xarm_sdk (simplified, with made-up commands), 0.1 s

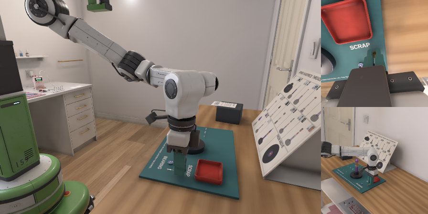R 876 -164 34, 0 0 -100, 0 -100 0, 8. Base. Camera 965 -584 340, -31 90 -29, 95 32 0
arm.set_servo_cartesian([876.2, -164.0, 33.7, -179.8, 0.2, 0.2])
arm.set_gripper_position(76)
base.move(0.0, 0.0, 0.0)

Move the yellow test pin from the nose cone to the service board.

arm.set_servo_cartesian([876.7, -163.6, 22.5, -179.9, -0.1, 0.2])
arm.set_gripper_position(0)
